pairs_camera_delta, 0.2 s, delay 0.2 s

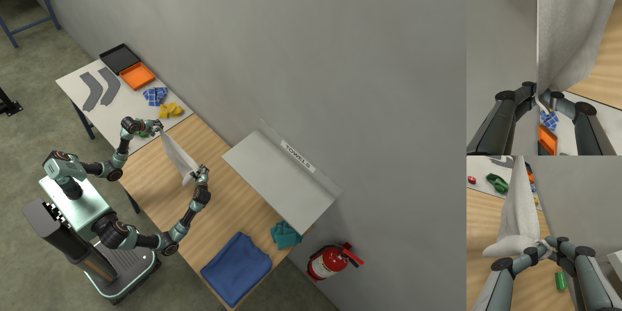R -183 78 1788, -12 -53 84, 76 -59 -27, 0, tips 0 -5 141, 12 8 146, -12 8 145. L -436 -163 1894, 47 -1 88, -61 72 33, 0, tips 0 3 141, 12 -5 144, -12 -7 144. Base. Camera 1944, 10 -50 -86

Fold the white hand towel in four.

R: position x=+0 y=+3 z=+4 rotation rx=+0.1 ry=+7.0 rz=-15.2 thumb thumb_x=+0 thumb_y=+21 thumb_z=-14 index index_x=+0 index_y=-23 index_z=-13 middle middle_x=+0 middle_y=-20 middle_z=-11 | L: position x=-1 y=+1 z=+4 rotation rx=-0.2 ry=+0.6 rz=+1.3 thumb thumb_x=+0 thumb_y=-21 thumb_z=-14 index index_x=+0 index_y=+19 index_z=-11 middle middle_x=+0 middle_y=+21 middle_z=-11 | base forward=+0 left=+0 turn_left=+0.0
